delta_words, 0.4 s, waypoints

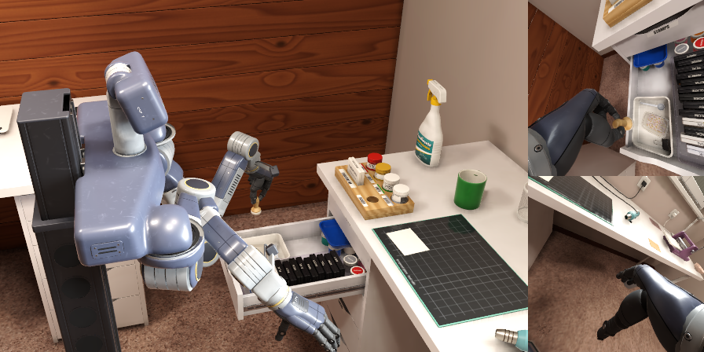R 91 978 894, 2 100 2, 99 -2 -15, 96, tips 15 -12 123, 21 106 124, 4 106 125, -13 107 122, -28 104 102. L -22 1015 1486, -21 98 -4, -61 -17 -77, 6, tips 15 -32 124, 15 -62 125, 7 -44 63, -10 -41 57, -22 -41 52. Base. Camera 1254, 0 53 85, 100 0 0

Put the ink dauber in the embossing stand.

R right 0 tipaway 0 L right 74 up 63 near 15 ccw 4 close 6t501486495i502513496m500499499r499499499l500500500 B500500500
